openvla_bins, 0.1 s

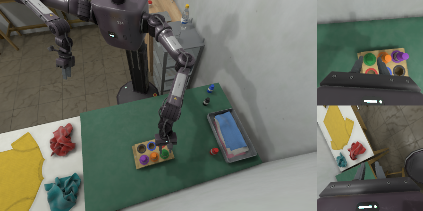R -567 -183 965, -25 80 55, 11 -54 83, 28. L 38 252 864, 1 80 59, -100 6 -7, 42. Base. Camera 996, 3 -46 -89

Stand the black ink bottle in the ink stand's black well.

128 128 128 128 128 128 66 135 118 127 128 126 123 98 128 128 128
